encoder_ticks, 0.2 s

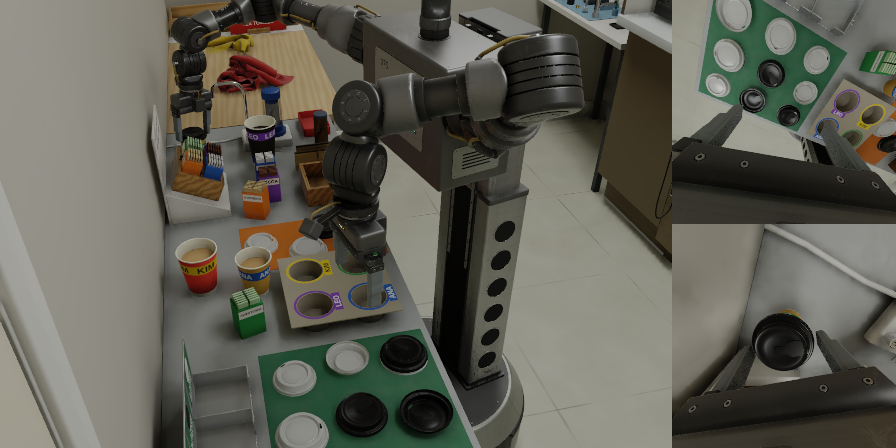R joints 111 70 -125 87 -67 9 -6, 482 -586 102, 12 5 -99, -92 -38 -13, 86. L joints -30 131 33 117 -69 29 145, 435 415 282, 0 0 -100, 0 -100 0, 110. Torso joints 717. Base. Camera 782 1157 955, -32 -76 -57, -91 41 -3
3312,2850,622,3033,1280,2146,1976,86,1708,3544,2423,3381,1268,2374,3699,110,717,0,0,2048

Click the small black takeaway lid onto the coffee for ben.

3313,2850,622,3033,1280,2147,1975,86,1708,3544,2423,3381,1268,2374,3700,110,717,0,0,2048
